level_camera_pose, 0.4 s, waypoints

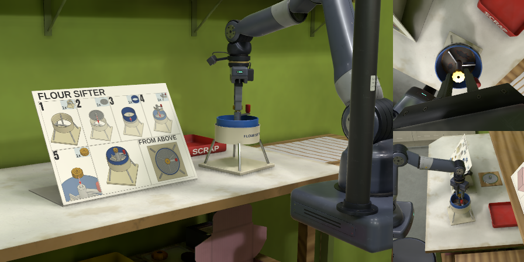R 128 215 1767, -1 100 0, 1 0 100, 29. Base. Camera 408, 0 16 99, 100 -1 0
R532554692499600500501500600029 B500500500

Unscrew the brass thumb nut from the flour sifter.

R532554692501600501421500562001
